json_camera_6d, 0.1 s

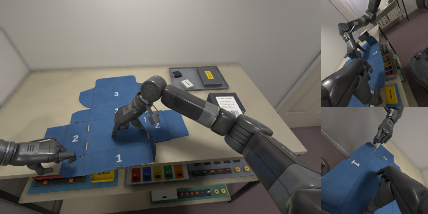R -124 100 608, -2 68 73, -98 14 -16, 74, tips 15 -14 122, 15 106 124, 6 44 75, -10 40 66, -22 39 59. L -311 189 501, 14 63 77, -91 38 -15, 30, tips 16 -16 107, 16 -78 108, 6 -44 75, -10 -40 66, -21 -39 59. Base. Head -13 42. Camera 526, 2 -68 -73
{"right": {"position": [-0.124, 0.100, 0.608], "rotation": [0.215, 0.718, -0.662, -0.976, 0.141, -0.164], "gripper": 0.074, "thumb": [0.015, -0.014, 0.122], "index": [0.015, 0.106, 0.124], "middle": [0.006, 0.044, 0.075], "ring": [-0.010, 0.040, 0.066], "little": [-0.022, 0.039, 0.059]}, "left": {"position": [-0.311, 0.189, 0.501], "rotation": [0.384, 0.679, -0.625, -0.913, 0.379, -0.150], "gripper": 0.030, "thumb": [0.016, -0.016, 0.107], "index": [0.016, -0.078, 0.108], "middle": [0.006, -0.044, 0.075], "ring": [-0.010, -0.040, 0.066], "little": [-0.021, -0.039, 0.059]}, "base": [0.000, 0.000, 0.000], "head": [-0.221, 0.727]}

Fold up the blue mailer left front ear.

{"right": {"position": [-0.122, 0.110, 0.616], "rotation": [0.214, 0.715, -0.666, -0.977, 0.146, -0.158], "gripper": 0.072, "thumb": [0.016, -0.011, 0.123], "index": [0.015, 0.106, 0.124], "middle": [0.006, 0.044, 0.075], "ring": [-0.010, 0.040, 0.066], "little": [-0.021, 0.039, 0.060]}, "left": {"position": [-0.311, 0.195, 0.507], "rotation": [0.383, 0.679, -0.626, -0.914, 0.377, -0.150], "gripper": 0.030, "thumb": [0.016, -0.016, 0.107], "index": [0.016, -0.077, 0.108], "middle": [0.006, -0.044, 0.075], "ring": [-0.010, -0.040, 0.066], "little": [-0.021, -0.039, 0.059]}, "base": [0.000, 0.000, 0.000], "head": [-0.221, 0.727]}
